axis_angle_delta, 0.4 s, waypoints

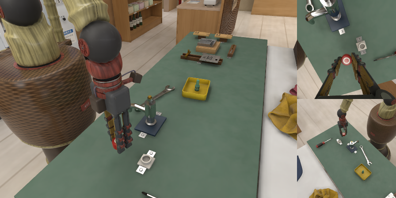R 466 -194 893, 1 0 -100, 91 -41 1, 36. Camera 695 -522 1302, -31 76 -58, 94 35 -4

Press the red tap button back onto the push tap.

position: 0.7 3.0 8.7; rotation: 0.36 0.93 -0.03 0.3; gripper: 2.4
